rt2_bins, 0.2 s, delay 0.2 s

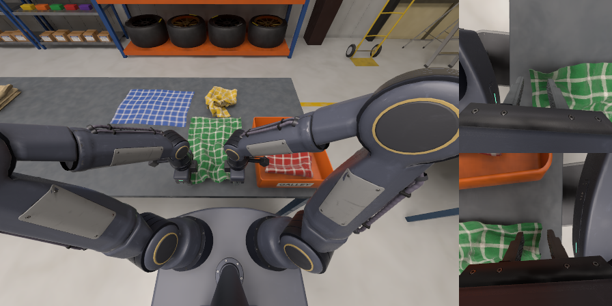R 284 -28 878, 0 0 -100, -100 2 0, 40. L 284 158 878, 0 1 -100, 100 2 0, 40. Base. Head 0 58. Camera 40 0 1452, 53 0 -85, 0 -100 0

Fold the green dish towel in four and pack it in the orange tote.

0 128 130 119 129 128 121 161 128 127 118 128 128 135 161 128 128 128 128 128
